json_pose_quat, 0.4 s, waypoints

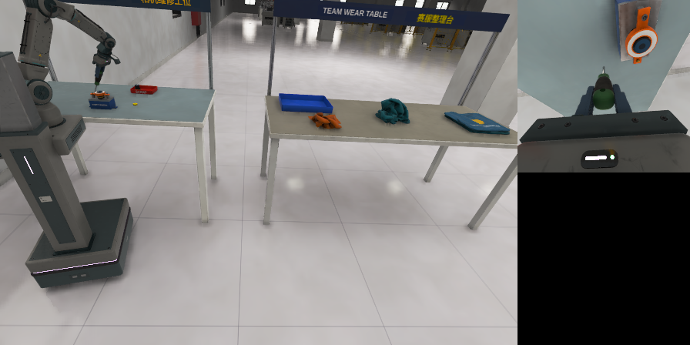R 495 -173 1030, 15 44 -88, -95 33 0, 31. Base. Camera -1375 -693 1476, 80 -24 -55, -25 -97 6
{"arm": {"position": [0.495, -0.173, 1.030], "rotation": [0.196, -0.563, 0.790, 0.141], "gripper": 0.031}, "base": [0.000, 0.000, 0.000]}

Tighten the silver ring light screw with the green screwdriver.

{"arm": {"position": [0.470, -0.182, 1.117], "rotation": [0.093, -0.726, 0.674, 0.096], "gripper": 0.022}}
